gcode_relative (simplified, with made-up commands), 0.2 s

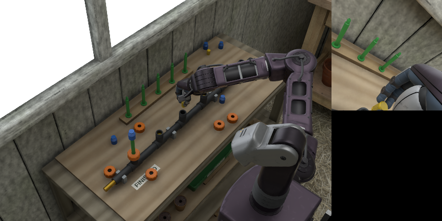R 495 -273 1014, 0 0 -100, 94 -33 0, 8, tips 12 29 104, 20 49 105, 5 50 105, -8 36 48, -18 35 43. Base. Camera -64 437 1960, 45 -50 -74, -74 -67 1

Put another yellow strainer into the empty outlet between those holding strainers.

G91 G1 X-0.6 Y2.2 Z0.4 A0.0 B0.0 C0.0 S0.0
M100 (thumb) 0.1 2.9 -1.2
M100 (middle) 0.1 -1.1 -0.2
